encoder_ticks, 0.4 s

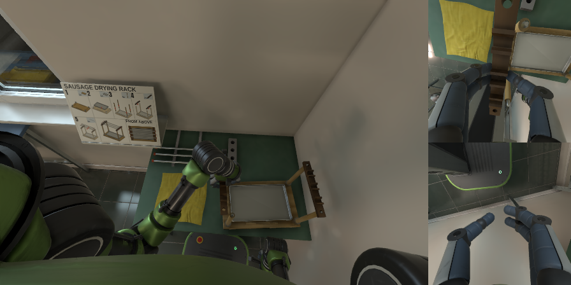R joints 0 -30 78 0 -84 0, 104 -220 750, 7 0 -100, 100 0 7, 16, tips 0 -18 145, 12 16 146, -12 16 146. L joints -31 -11 132 24 -95 143, 329 26 1121, -3 9 -100, 23 -97 -9, 20, tips 0 18 144, 12 -19 146, -12 -19 146. Torso joints 836. Base. Camera 96 14 1825, 49 10 -86, 20 -98 0
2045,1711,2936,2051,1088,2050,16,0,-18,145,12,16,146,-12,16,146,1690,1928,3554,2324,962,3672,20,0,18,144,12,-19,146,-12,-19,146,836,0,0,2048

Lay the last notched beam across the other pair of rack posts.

2043,1711,2936,2051,1088,2051,16,0,-18,145,12,15,146,-12,15,146,1622,1951,3513,2293,995,3729,5,0,-5,134,12,2,137,-12,2,137,836,0,0,2048
